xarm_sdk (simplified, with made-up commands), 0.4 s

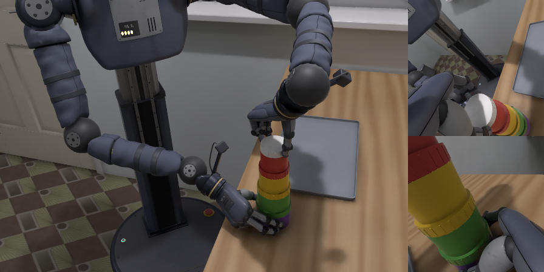R 538 176 22, 16 83 -53, 98 -18 1, 74, tips 16 1 125, 23 90 126, 6 91 125, -10 43 56, -22 42 51. L 538 181 237, 0 -1 -100, 99 16 0, 53, tips 16 -13 124, 24 -81 125, 6 -81 125, -10 -43 56, -22 -42 51. Base. Camera 1180 -167 792, -78 23 -59, 34 94 -8
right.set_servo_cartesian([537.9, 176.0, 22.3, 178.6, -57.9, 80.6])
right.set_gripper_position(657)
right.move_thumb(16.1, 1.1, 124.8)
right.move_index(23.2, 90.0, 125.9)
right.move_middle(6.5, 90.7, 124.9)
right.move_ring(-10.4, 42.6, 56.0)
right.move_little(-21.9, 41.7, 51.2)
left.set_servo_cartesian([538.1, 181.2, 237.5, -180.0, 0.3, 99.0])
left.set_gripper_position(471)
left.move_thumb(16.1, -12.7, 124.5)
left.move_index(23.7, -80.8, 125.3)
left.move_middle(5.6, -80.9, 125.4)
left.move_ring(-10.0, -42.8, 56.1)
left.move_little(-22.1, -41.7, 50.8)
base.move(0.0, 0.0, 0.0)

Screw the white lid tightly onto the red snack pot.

right.set_servo_cartesian([538.0, 176.1, 23.2, 178.8, -57.9, 81.2])
right.set_gripper_position(688)
right.move_thumb(16.0, -1.5, 124.8)
right.move_index(23.1, 92.3, 125.9)
right.move_middle(6.3, 92.9, 124.9)
right.move_ring(-10.2, 42.5, 56.1)
right.move_little(-21.2, 40.8, 51.8)
left.set_servo_cartesian([538.3, 181.4, 238.4, -180.0, 0.3, 98.3])
left.set_gripper_position(494)
left.move_thumb(16.3, -11.6, 124.5)
left.move_index(22.9, -82.9, 125.3)
left.move_middle(5.9, -82.9, 125.4)
left.move_ring(-10.1, -43.0, 56.1)
left.move_little(-21.8, -41.7, 50.7)
